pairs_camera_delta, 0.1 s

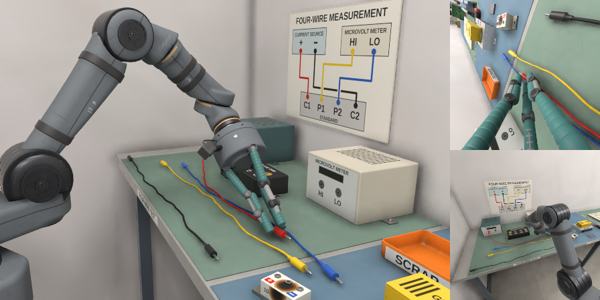R 91 131 733, 39 79 -47, -91 41 -5, 14. Base. Camera 333, 0 -97 -24

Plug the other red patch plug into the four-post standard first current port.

position x=-4 y=-17 z=+4 rotation rx=-0.1 ry=+0.0 rz=+0.0 grip=-14 | base forward=+0 left=+0 turn_left=+0.0
